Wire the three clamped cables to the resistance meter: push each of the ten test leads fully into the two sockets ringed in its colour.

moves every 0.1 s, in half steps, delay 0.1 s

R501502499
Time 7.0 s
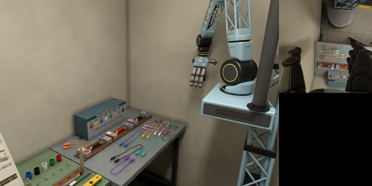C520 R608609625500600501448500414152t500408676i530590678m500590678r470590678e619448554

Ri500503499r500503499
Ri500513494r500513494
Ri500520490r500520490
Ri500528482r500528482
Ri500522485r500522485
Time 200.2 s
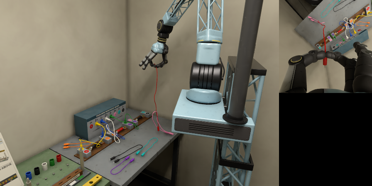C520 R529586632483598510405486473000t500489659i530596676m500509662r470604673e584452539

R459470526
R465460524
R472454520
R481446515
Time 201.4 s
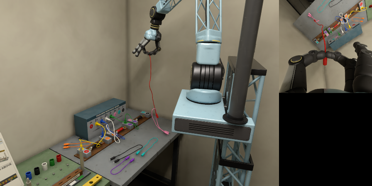C520 R519565640483598510405486473000t500489659i530596676m500509662r470604673e580452539

hold
hold
hold
hold
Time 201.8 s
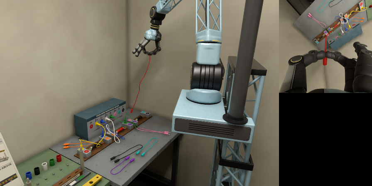C520 R519565640483598510405486473000t500489659i530596676m500509662r470604673e580452539

hold
hold
hold
hold
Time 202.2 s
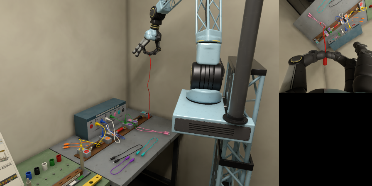C520 R519565640483598510405486473000t500489659i530596676m500509662r470604673e580452539

hold
hold
hold
hold
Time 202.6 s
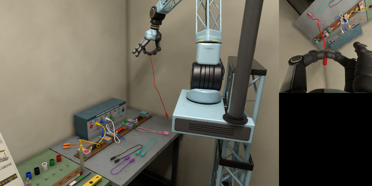C520 R519565640483598510405486473000t500489659i530596676m500509662r470604673e580452539

hold
hold
hold
hold
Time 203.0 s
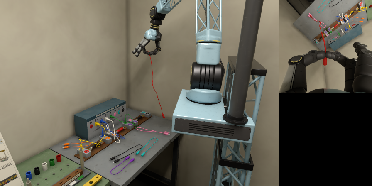C520 R519565640483598510405486473000t500489659i530596676m500509662r470604673e580452539

hold
hold
hold
hold
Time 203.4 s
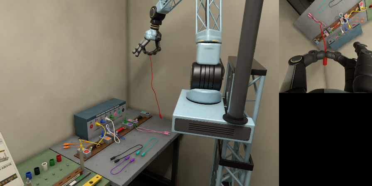C520 R519565640483598510405486473000t500489659i530596676m500509662r470604673e580452539

hold
hold
hold
hold
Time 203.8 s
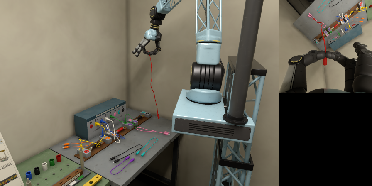C520 R519565640483598510405486473000t500489659i530596676m500509662r470604673e580452539

hold
hold
hold
hold
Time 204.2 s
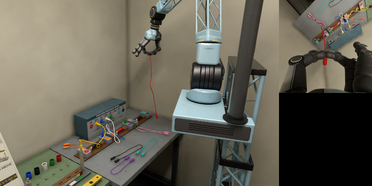C520 R519565640483598510405486473000t500489659i530596676m500509662r470604673e580452539

hold
hold
hold
hold
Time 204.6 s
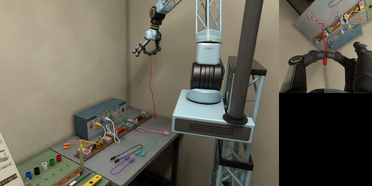C520 R519565640483598510405486473000t500489659i530596676m500509662r470604673e580452539

hold
hold
hold
hold
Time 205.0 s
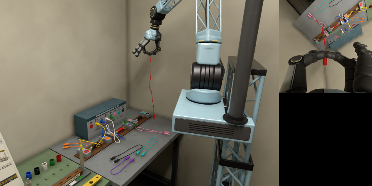C520 R519565640483598510405486473000t500489659i530596676m500509662r470604673e580452539

hold
hold
hold
hold
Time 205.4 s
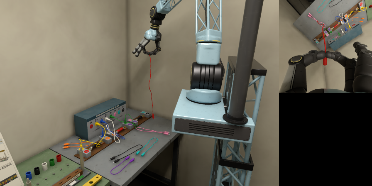C520 R519565640483598510405486473000t500489659i530596676m500509662r470604673e580452539

hold
hold
hold
hold
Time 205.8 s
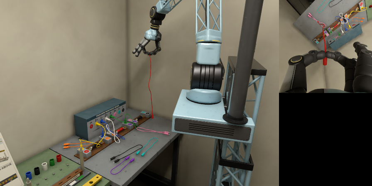C520 R519565640483598510405486473000t500489659i530596676m500509662r470604673e580452539

hold
hold
hold
hold
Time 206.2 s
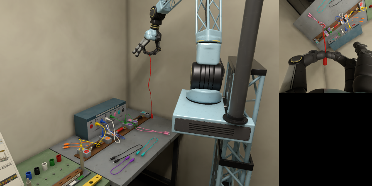C520 R519565640483598510405486473000t500489659i530596676m500509662r470604673e580452539

hold
hold
hold
hold
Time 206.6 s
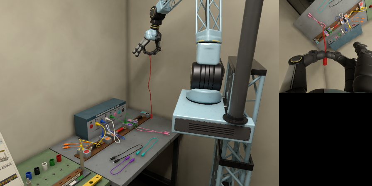C520 R519565640483598510405486473000t500489659i530596676m500509662r470604673e580452539

hold
hold
hold
hold
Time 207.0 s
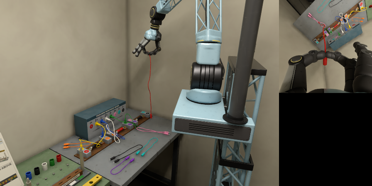C520 R519565640483598510405486473000t500489659i530596676m500509662r470604673e580452539

hold
hold
hold
hold
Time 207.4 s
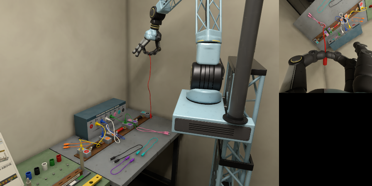C520 R519565640483598510405486473000t500489659i530596676m500509662r470604673e580452539

hold
hold
hold
hold
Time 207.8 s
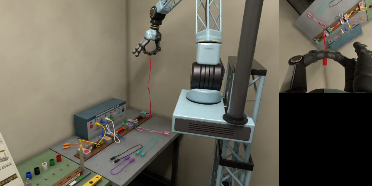C520 R519565640483598510405486473000t500489659i530596676m500509662r470604673e580452539

hold
R497502494500492497500
R495508488500486494500
R490514482500482494500
R486516478500482494500
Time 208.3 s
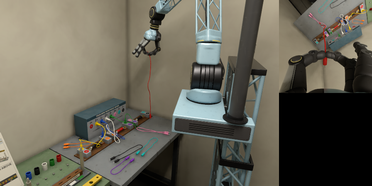C520 R518566639484598509406488468000t500489659i530596676m500509662r470604673e580452540

R486520472500480494500e501502504
R482526465499478493500
R479530459499478493500
R474532456499476493500
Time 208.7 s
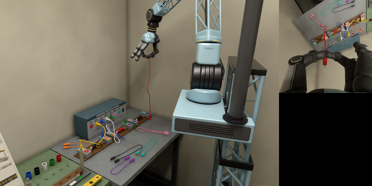C520 R515570633488599507411492454000t500489659i530596676m500509662r470604673e580452540

R473536452499476493500
R474536451499476493500
R476536452499478493500
R476534452497476494500
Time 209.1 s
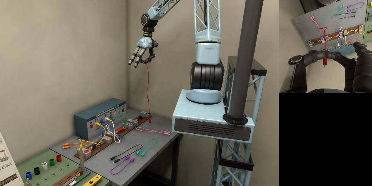C520 R511577624491600505419496442000t500489659i530596676m500509662r470604673e577452541

R477532456497476494500
R481528464497478494500
R484524471497480494500
R483522475496482496500
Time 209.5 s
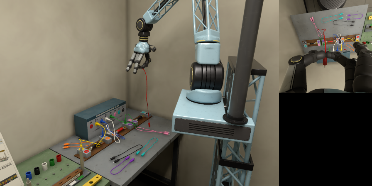C520 R505585614496600503432499427000t500489659i530596676m500509662r470604673e575453543

R473536476494482500500
R462556475491482502500e496526561
R449578476488490508500
R442590480485498511500
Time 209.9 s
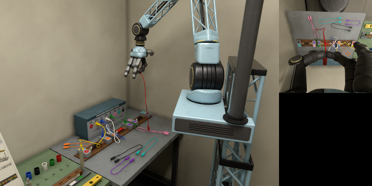C520 R500593609497600498442497419000t500489659i530596676m500509661r470604673e573456550

R437596478487500512500
R433598477488500511500
R432598475490502507500
R430600477493502504500
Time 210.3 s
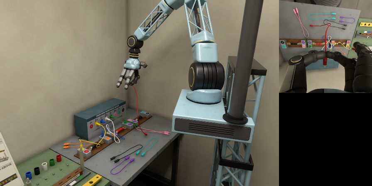C520 R486613604490599488444485419000t500489659i530596676m500509662r470604673e568468570

R430600477496500501500
R432600475496500498500
R432598475499502496500
R432598475502502493500e402570532
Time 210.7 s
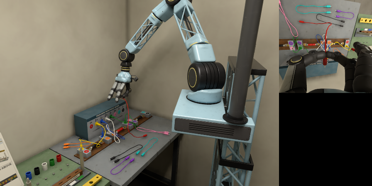C520 R474631600490598484444481420000t500489659i530596676m500509661r470604673e553482584

R430596477505500490500e398572522
R433596477505500488500e389572509
R435592478508500485500e381568491
R435588478509500483500
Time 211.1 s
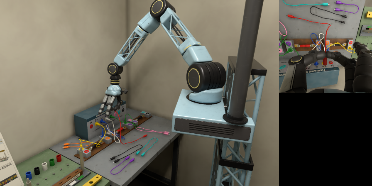C520 R459652595496599484442484420000t500489659i530596676m500509661r470604673e531498589

R435590478512498484500
R434592481514498482500
R433584488514498482500
R436570498512500484500
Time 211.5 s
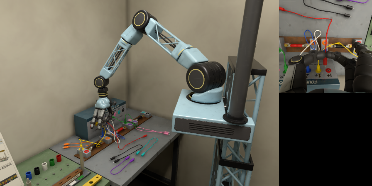C520 R446672590508599489441496419000t500489659i530596676m500509661r470604673e506515584

R448550512508500490500
R459532521
R475516520
hold
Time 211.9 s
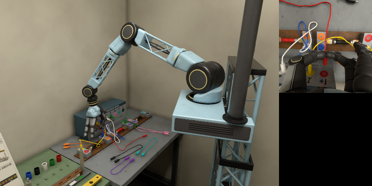C520 R433686591519598495442507419000t500489659i530596676m500509661r470604673e492530579

hold
hold
hold
hold
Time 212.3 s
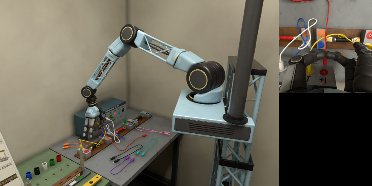C520 R431687592518598495442507419000t500489659i530596676m500509661r470604673e491531579

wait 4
R499498501
hold
R500500500
hold
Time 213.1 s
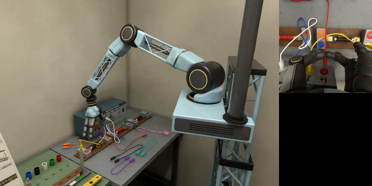C520 R431686593518598496442507419000t500489659i530596676m500509661r470604673e491531579

hold
R497500506503500500500
R489500512
R485500513501498501500
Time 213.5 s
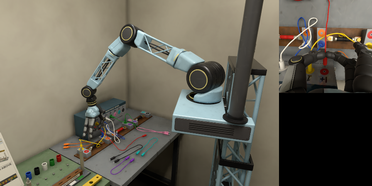C520 R431687593518598496442507419000t500489659i530596676m500509661r470604673e491531579

R488500511
R491500508501500501500
R493498507
R493498504
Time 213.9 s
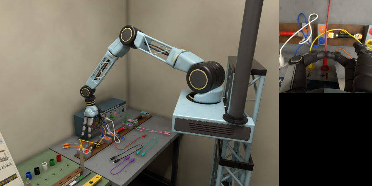C520 R428687595517599497442508419000t500489659i530596676m500509661r470604673e490532579

R494500505
R494500503
R494498503
R494496503
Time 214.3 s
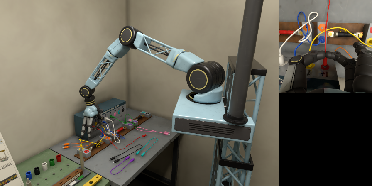C520 R427687596517599497442508419000t500489659i530596676m500509661r470604673e490533579

R493494504
R491494502
hold
R494496503
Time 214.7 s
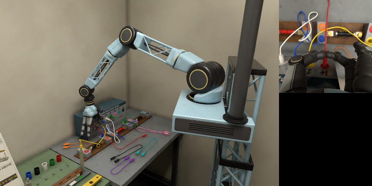C520 R426686596517598497442508419000t500489659i530596676m500509662r470604673e490533579

hold
hold
R491496505
R487496509
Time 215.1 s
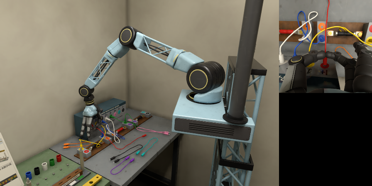C520 R426686596517598497442508419000t500489659i530596676m500509662r470604673e490534579

R482496510
R481496512
R480496513
R480494513
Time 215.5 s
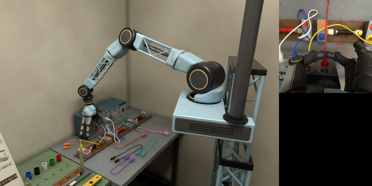C520 R425686597518598497442508419000t500489659i530596676m500509662r470604673e489535579

R478494514
hold
Rt500523482i500499500m500465470r500504497
hold
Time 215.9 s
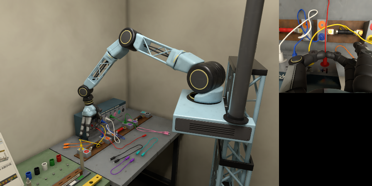C520 R425687597518598497442508419000t500489659i530595676m500508662r470603673e489536579

hold
R490492507
R497492500t500523482m500466470
R499494499t500516487i500508497m500475479
R499494499t500501495i500520489m500495492r500513492
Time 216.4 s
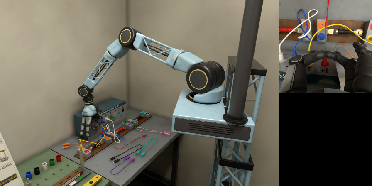C520 R425686597517599497442508419000t500489659i530595676m500508662r470602674e489534579

Rt500490499i500523486m500510497r500519487
Rt500488500i500518488m500513498r500518487
R500494500t500488501i500514489m500514500r500511491
Rt500494500m500507501r500505496
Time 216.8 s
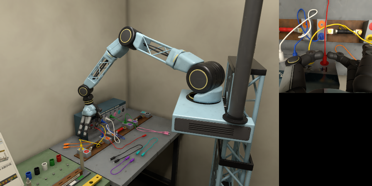C520 R424685597517599497442508419013t500481658i530618662m500517659r470617663e489534579

Rt500498499m500501500r500506495
Rt500501499m500499500
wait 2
Rr500502498
hold
R501496499
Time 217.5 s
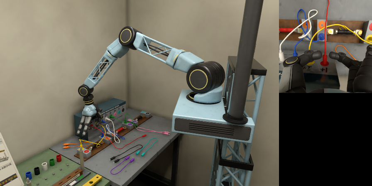C520 R425686597517599497442508419020t500478658i530625657m500521660r470623658e489534579

R512472495
R527448489501502499500
R562444482512516492500r500503497
R593460478523534487500e497418446
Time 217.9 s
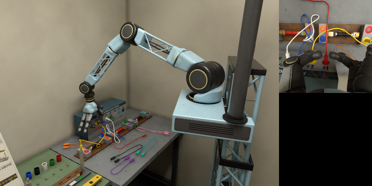C520 R427680596517599498442508419020t500478658i530625657m500521660r470623659e491528578

R607474478532548485500
R613482484535556488500
R614486492536560495500
R612490499537564502500
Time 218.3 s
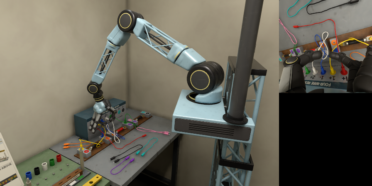C520 R451674592527596512418529450020t500478658i530625657m500521660r470622659e489511564

R610492506536566507500
R608496513535568512500
R608500521530568519500
R608504527526566523500
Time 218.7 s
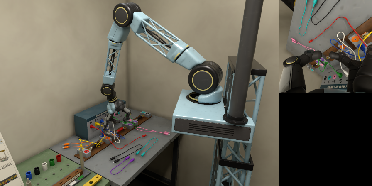C520 R474673594528594522404528502020t500478658i530625657m500521660r470622659e485502548

R605514532521566527500
R599530535518564529500
R589552538513560532500
R577568541507556534500
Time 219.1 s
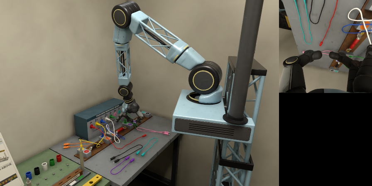C520 R496678601519595524414505550020t500478658i530625657m500521660r470622659e484502545

R563576540501546531500
R546574533497536530500e544554611
R524566521496522520500
R511554509497510511500
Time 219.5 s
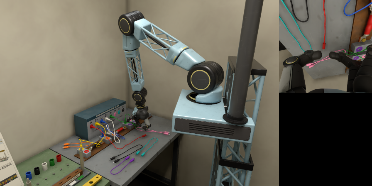C520 R507693609505598520435488575020t500478658i530625657m500521660r470622659e490513566

R501534501500504506500
R503512500500502503500
hold
hold
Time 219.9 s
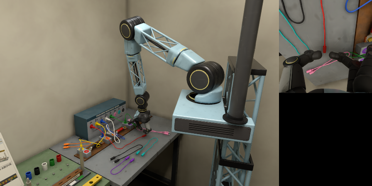C520 R508699609502598519438486577020t500478658i530625657m500521660r470622659e491519573

R499500499
hold
hold
hold
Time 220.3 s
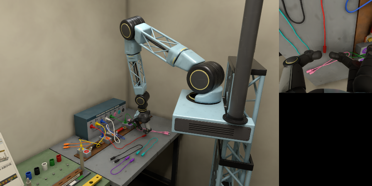C520 R508699609502598519438486577020t500478658i530625657m500521660r470622659e492519573

R494518500500498500500
R489538499500496500500
R489548499
R493544501500498500500
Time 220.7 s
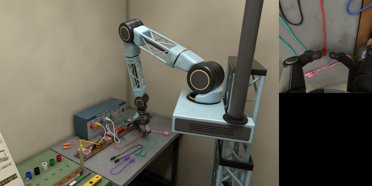C520 R506704609502598519436486576020t500478658i530625657m500521660r470622659e490523573

R497536500
R501528499
R500516500
hold
